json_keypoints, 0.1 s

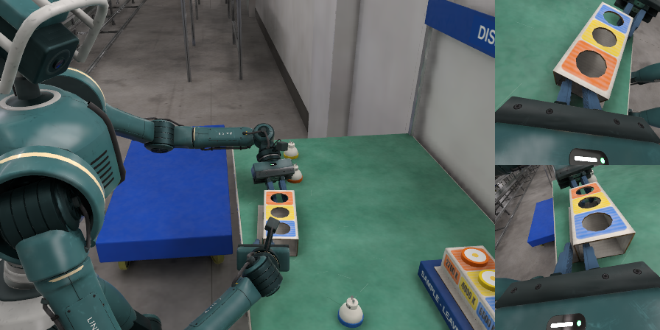R 453 -30 25, 29 88 -38, 95 -31 0, 20. L 551 132 19, -1 -79 -61, -100 1 1, 20. Base. Camera 207 -822 704, 22 84 -49, 96 -27 -2
{"right": {"points": [418.2, -135.1, 71.3, 433.7, -23.7, 25.1, 471.7, -36.1, 25.2]}, "left": {"points": [552.8, 227.0, 92.1, 531.1, 132.1, 19.1, 570.9, 131.7, 18.7]}, "base": [0.0, 0.0, 0.000]}

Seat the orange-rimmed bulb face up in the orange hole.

{"right": {"points": [415.1, -143.7, 74.1, 430.7, -32.1, 28.1, 468.7, -44.6, 28.2]}, "left": {"points": [555.0, 233.6, 96.1, 533.4, 138.7, 23.1, 573.3, 138.3, 22.7]}, "base": [0.0, 0.2, 0.000]}
